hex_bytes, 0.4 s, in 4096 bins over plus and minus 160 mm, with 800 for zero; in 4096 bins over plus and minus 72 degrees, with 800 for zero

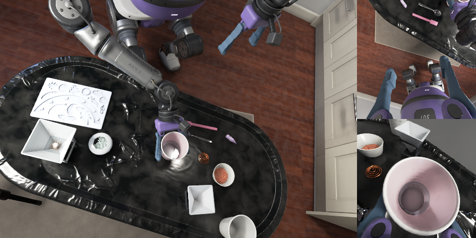R 148 676 151, 23 58 -78, -96 0 -28, 86. L 283 417 417, 0 100 0, -90 0 -44, 100. Camera 1270, 22 90 37, 97 -24 0

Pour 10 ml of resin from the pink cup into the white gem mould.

7FD801804800800800000800800800800800800000
